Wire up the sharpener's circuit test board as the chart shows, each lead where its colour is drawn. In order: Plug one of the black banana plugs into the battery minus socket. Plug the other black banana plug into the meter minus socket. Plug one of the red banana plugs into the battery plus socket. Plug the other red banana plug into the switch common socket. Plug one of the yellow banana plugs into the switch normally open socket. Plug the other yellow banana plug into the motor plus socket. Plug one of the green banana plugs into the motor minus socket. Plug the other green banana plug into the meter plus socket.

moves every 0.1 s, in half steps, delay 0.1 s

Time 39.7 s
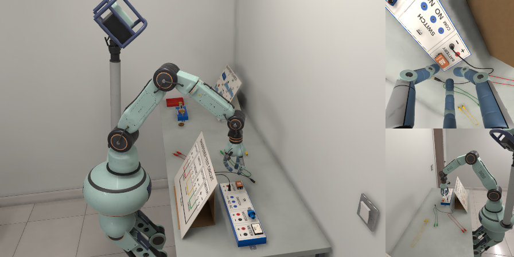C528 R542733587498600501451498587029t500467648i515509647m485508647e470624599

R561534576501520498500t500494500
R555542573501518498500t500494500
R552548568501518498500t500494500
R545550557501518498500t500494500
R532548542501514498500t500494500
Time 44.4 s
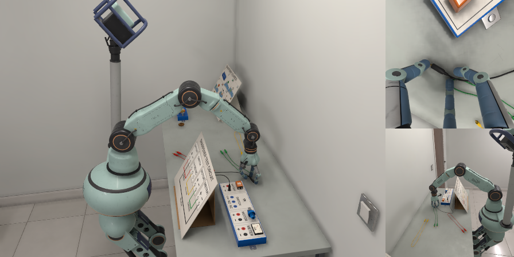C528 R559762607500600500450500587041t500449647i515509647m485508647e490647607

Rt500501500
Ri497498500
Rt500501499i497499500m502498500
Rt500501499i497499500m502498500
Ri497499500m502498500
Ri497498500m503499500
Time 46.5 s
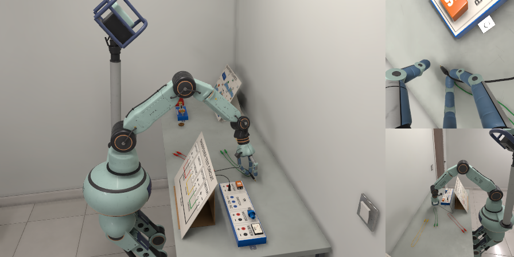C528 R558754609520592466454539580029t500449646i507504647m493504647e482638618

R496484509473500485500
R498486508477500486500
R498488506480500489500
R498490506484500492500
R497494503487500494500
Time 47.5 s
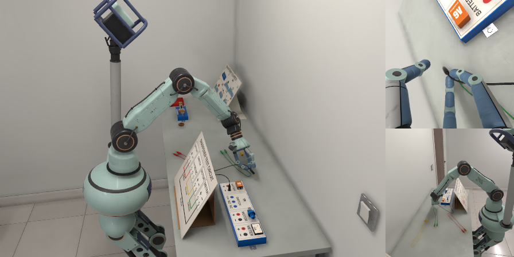C528 R558749610531578446461563567029t500449647i507504647m493504647e480637625

R498500499504494493500
R499500498508486486500
R497500497509484482500
R497500497511484482500
R499500498511484482500
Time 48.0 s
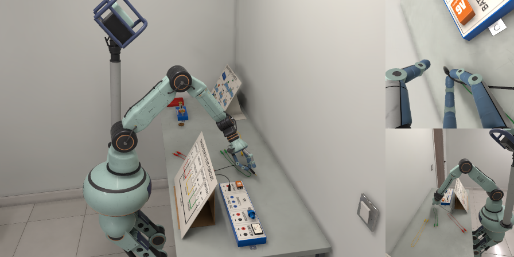C528 R558749610546576455461563567029t500449647i507504647m493504647e477633622

R499500498508484484500
R498500499504490491500
R498500501
hold
hold
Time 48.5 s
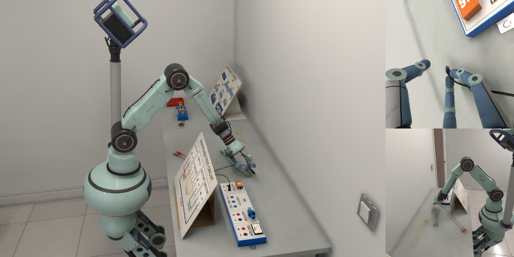C528 R557749610554575462461563567029t500449647i507504647m493504647e475630621

hold
Rt500508500
Rt500504501
Rt500503502
Rt500503502
hold
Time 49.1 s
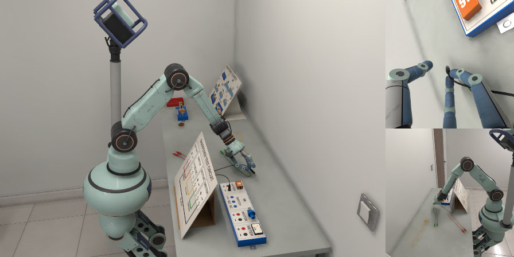C528 R557749610554575462461563567026t500454648i507504647m493504647e475630621

Rt500503502
Rt500503501
Rt500504501
Rt500504501
Rt500504501
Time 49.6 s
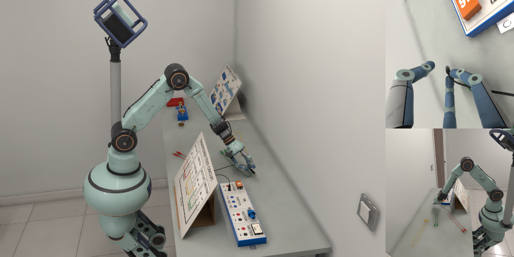C528 R557749610554575462461563567023t500459650i507504647m493504647e475630621

Rt500505501
Rt500506500
Rt500506500
Rt500507500
Rt500507500
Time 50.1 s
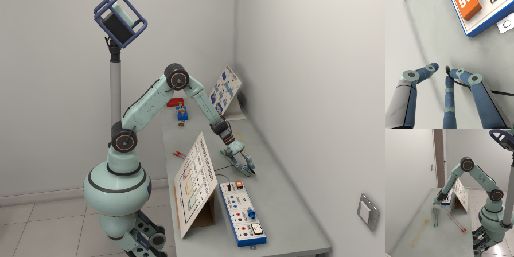C528 R557749610554575462461563567017t500467651i507504647m493504647e475630621

Rt500507499
Rt500508499
Rt500507499
Rt500507499
Rt500507498
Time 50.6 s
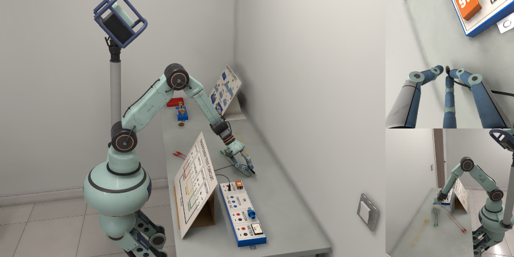C528 R557749610554575462461563567010t500478650i507504647m493504647e475630621

Rt500507498
Rt500507498
Rt500506499
Rt500506498
Rt500505498
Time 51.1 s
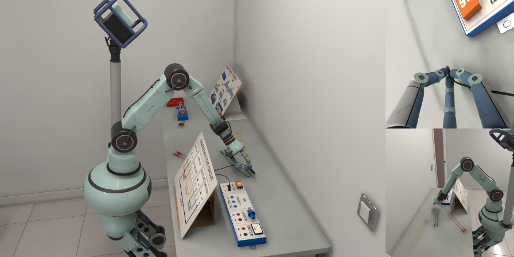C528 R557749610554575462461563567003t500489647i507504647m493504647e475630621

hold
Rt500503499
Rt500502500i498498500m502498500
Rt500505500i496497500m500499500
Ri495497500
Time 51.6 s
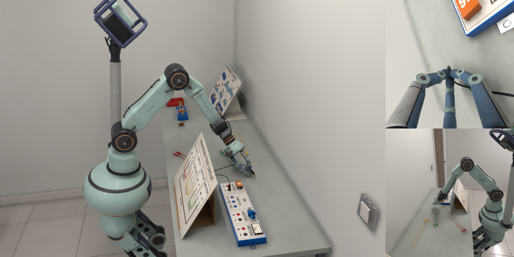C528 R557749610554575462461563567001t500491647i507505647m493505647e475630621

Rt500507499i494496499
Rt500508498i494495498
Rt500507496i493495495m506497497
Rt500509495i490493494m509495496
hold
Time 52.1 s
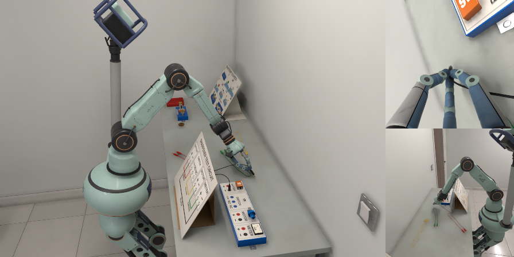C528 R557749610554575462461563567000t500493649i506505649m493504647e475630621

hold
Rt500509496m507496497
R503494497502500501500
R514478487507502504500
R522464473510504509500
